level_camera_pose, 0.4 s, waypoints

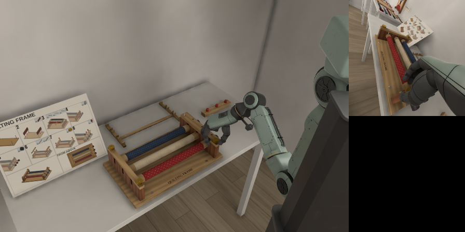R 210 924 968, -4 100 1, -99 -4 15, 33, tips 17 29 149, 31 80 150, 8 80 150, -13 49 80. Base. Camera 1871, 2 63 78, 100 -4 0
R553731492496600501401496515033t500500500i500500500m500500500r500500500 B500500500

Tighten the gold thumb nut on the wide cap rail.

R559731499496600501401496516029t502504500m501500500 B500500501
